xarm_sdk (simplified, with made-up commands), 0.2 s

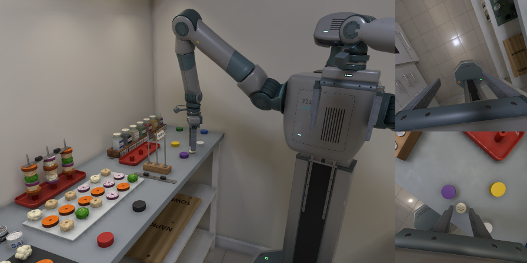R 130 -582 37, 0 0 -100, -69 -72 0, 49. L 349 94 329, 0 0 -100, 0 -100 0, 128. Base. Camera 1161 208 563, -76 -56 -32, -60 80 2
right.set_servo_cartesian([129.9, -581.6, 37.3, 179.9, 0.0, -43.7])
right.set_gripper_position(323)
left.set_servo_cartesian([349.0, 94.0, 329.3, -179.9, 0.1, 0.0])
left.set_gripper_position(850)
base.move(0.0, 0.0, 0.0)

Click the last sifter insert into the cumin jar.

right.set_servo_cartesian([131.3, -581.6, 36.3, 180.1, -0.1, -43.8])
left.set_servo_cartesian([349.2, 94.1, 329.2, -179.9, 0.1, 0.0])
